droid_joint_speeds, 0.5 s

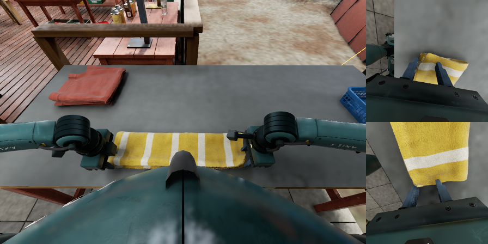R joints 65 62 -93 132 -123 78 -16, 328 -219 816, 13 -1 -99, 99 0 13, 44. L joints 74 67 -104 133 -122 71 -17, 321 244 814, 13 0 -99, 99 1 13, 44. Torso joints 377. Base. Head 0 52. Camera 104 0 1298, 61 0 -79, 0 -100 0

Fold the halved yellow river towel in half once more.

[-0.06, 0.06, -0.02, 0.16, 0.10, 0.07, 0.07, 0.60, -0.01, 0.07, -0.04, 0.10, 0.15, 0.05, -0.02, 0.60, 0.000, 0.000, 0.000, 0.000, 0.00, 0.00]
